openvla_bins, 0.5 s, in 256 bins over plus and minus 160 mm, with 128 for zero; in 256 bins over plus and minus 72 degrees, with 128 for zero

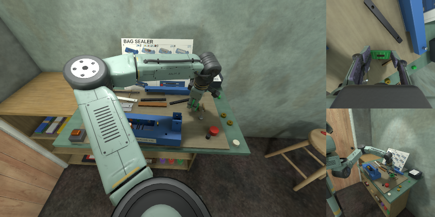R 159 -33 650, 2 46 89, 49 -78 39, 52. Base. Camera 520, 0 -69 -73

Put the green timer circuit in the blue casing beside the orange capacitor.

103 139 115 160 99 180 99 128 128 128
